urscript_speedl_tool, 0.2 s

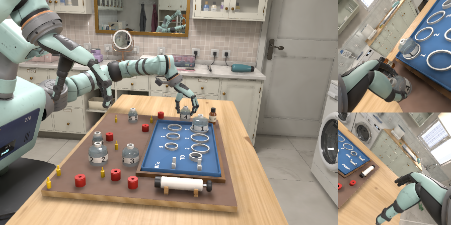R -152 149 488, 0 100 0, 98 0 -18, 81, tips 13 -10 103, 18 89 104, 3 90 105. L 80 364 1054, 0 100 0, -96 0 27, 38, tips 13 -11 104, 18 -62 105, 3 -62 106. Base. Camera 425, 1 33 94, 100 -4 0

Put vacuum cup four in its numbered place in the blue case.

speedl(in_tool([0.002, 0.001, 0.000, 0.00, 0.00, 0.00]), a=5) # right
rq_move(0) # right
set_thumb([0.000, 0.000, 0.000]) # right
set_index([0.000, 0.000, 0.000]) # right
set_middle([0.000, 0.000, 0.000]) # right
speedl(in_tool([0.100, 0.017, -0.087, 0.00, 0.00, 0.00]), a=5) # left
rq_move(184) # left
set_thumb([-0.004, 0.000, -0.001]) # left
set_index([0.000, 0.000, 0.000]) # left
set_middle([0.000, 0.000, 0.000]) # left
set_base([0.000, 0.000, 0.00])
